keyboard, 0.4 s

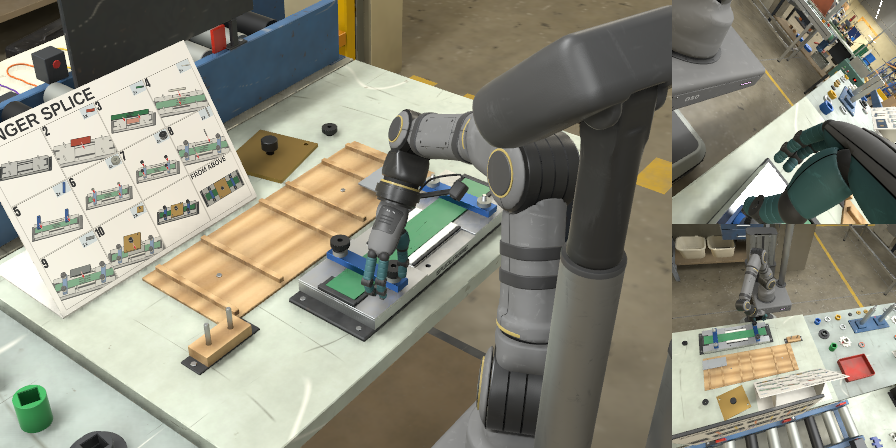R 54 887 1097, 1 100 0, -52 1 -85, 43, tips 21 9 105, 20 65 106, 5 65 105. Base. Camera 953, -1 58 81, 100 2 0

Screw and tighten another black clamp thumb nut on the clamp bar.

> a10 w23 x9 thumb -5 2 0
